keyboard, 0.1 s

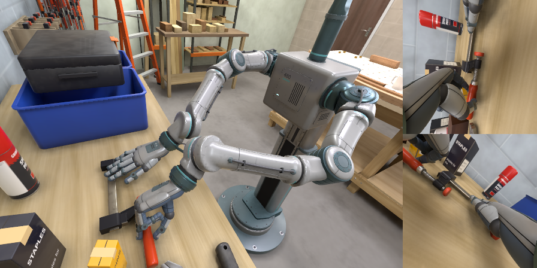R -141 493 384, -21 97 -10, -89 -23 -40, 27, tips 55 104 75, 27 141 91, 4 150 97, -18 142 92, -39 120 81. L -73 452 197, -1 80 -60, 100 3 3, 1, tips 16 -37 120, 15 -73 123, 7 -32 72, -8 -28 66, -17 -31 57. Camera 470, 6 61 79, 100 -9 0

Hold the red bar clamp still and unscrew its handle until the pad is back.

R> x4 L> f1 w1 k2 j5 thumb 1 -4 -1 index 1 5 0 middle 1 1 -2 ring 0 1 -3 little 1 0 -2
